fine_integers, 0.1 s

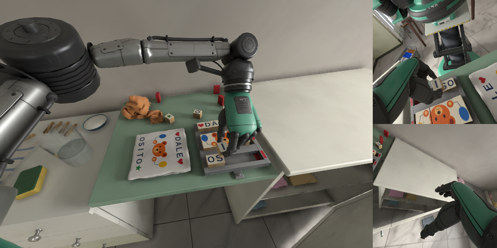R 354 -409 312, 0 0 -100, 100 0 0, 96, tips 15 -12 123, 21 106 124, 4 106 125, -13 107 122, -28 104 102. L 436 2 82, -8 17 -98, 91 41 0, 14, tips 15 -27 124, 15 -66 125, 7 -45 63, -10 -42 56, -22 -41 51. Base. Head 15 28. Camera 213 22 375, 68 22 -70, 24 -97 -7
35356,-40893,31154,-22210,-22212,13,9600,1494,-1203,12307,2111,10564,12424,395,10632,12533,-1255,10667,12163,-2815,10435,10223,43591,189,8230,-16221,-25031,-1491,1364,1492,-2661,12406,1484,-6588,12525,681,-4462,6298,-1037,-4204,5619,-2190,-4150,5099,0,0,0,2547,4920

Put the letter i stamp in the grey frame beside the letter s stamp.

35314,-40812,31185,-22211,-22214,-1,9600,1492,-1200,12307,2112,10562,12425,393,10631,12533,-1256,10666,12164,-2816,10434,10224,43894,-1725,7291,-16746,-24791,-1463,0,1602,-4117,12018,1697,-5197,12132,682,-4469,6296,-1023,-4358,5546,-2148,-4149,5084,-2,-8,-2,2543,4919
